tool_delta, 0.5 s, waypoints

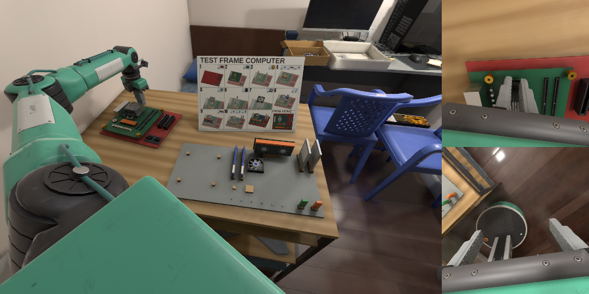R 430 290 65, 0 100 0, 77 0 -64, 110. L -371 516 764, 0 100 1, 85 1 -52, 13. Base. Head 40 47. Camera 574, 0 73 68, 100 0 0

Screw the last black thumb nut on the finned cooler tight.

R500500500500500500500 L499502500500500545496 B500500500
